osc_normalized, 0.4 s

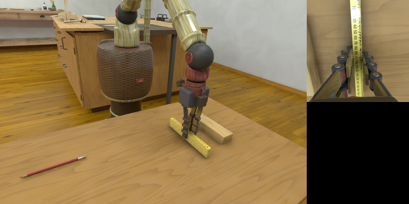R 770 -139 36, 1 0 -100, -8 -100 0, 15. Camera 1150 -585 441, -72 53 -45, 57 82 4

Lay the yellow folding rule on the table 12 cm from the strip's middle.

[-0.001, 0.001, -0.052, 0.000, 0.000, 0.000, 0.88]
